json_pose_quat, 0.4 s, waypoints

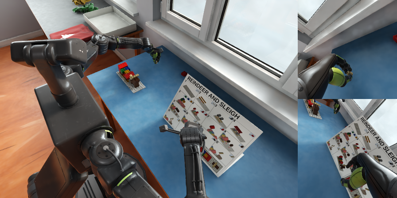R 381 -243 145, 1 -1 -100, 82 57 0, 22, tips 15 21 124, 15 72 125, 6 43 74, -10 40 66, -21 39 60. L 676 395 54, 0 -1 -100, -91 -41 0, 7, tips 15 -36 124, 24 -58 126, 7 -58 125, -10 -40 60, -21 -40 54. Base. Camera 32 -482 875, 36 55 -75, 82 -57 -2
{"right": {"position": [0.381, -0.243, 0.145], "rotation": [0.004, 0.465, 0.885, -0.002], "gripper": 0.022, "thumb": [0.015, 0.021, 0.124], "index": [0.015, 0.072, 0.125], "middle": [0.006, 0.043, 0.074], "ring": [-0.010, 0.040, 0.066], "little": [-0.021, 0.039, 0.060]}, "left": {"position": [0.676, 0.395, 0.054], "rotation": [0.003, 0.839, -0.544, 0.002], "gripper": 0.007, "thumb": [0.015, -0.036, 0.124], "index": [0.024, -0.058, 0.126], "middle": [0.007, -0.058, 0.125], "ring": [-0.010, -0.040, 0.060], "little": [-0.021, -0.040, 0.054]}, "base": [0.000, 0.000, 0.000]}

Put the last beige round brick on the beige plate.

{"right": {"thumb": [0.015, 0.022, 0.124], "little": [-0.021, 0.039, 0.059]}, "left": {"position": [0.677, 0.396, 0.057], "gripper": 0.000, "thumb": [0.017, -0.052, 0.118], "index": [0.022, -0.049, 0.123], "middle": [0.006, -0.050, 0.121], "ring": [-0.010, -0.041, 0.057], "little": [-0.021, -0.041, 0.052]}}
